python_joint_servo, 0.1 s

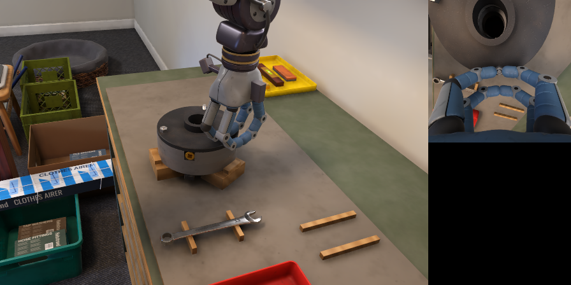R joints -14 26 95 0 59 -10, 863 135 104, 0 1 -100, 92 40 0, 7, tips 18 -11 131, 18 12 131, -18 6 130, -18 -6 129. Torso joints 293. Base. Camera 617 -377 483, 31 77 -56, 94 -35 4
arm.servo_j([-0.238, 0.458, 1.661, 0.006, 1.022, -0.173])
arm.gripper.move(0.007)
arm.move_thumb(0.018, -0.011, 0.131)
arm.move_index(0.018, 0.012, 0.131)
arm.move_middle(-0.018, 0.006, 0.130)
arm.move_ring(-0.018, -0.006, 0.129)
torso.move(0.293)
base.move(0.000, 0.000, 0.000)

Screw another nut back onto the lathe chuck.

arm.servo_j([-0.241, 0.442, 1.686, 0.000, 1.017, 0.321])
arm.gripper.move(0.000)
arm.move_thumb(0.018, -0.004, 0.126)
arm.move_index(0.018, -0.001, 0.123)
arm.move_middle(-0.018, -0.004, 0.124)
arm.move_ring(-0.018, 0.004, 0.123)
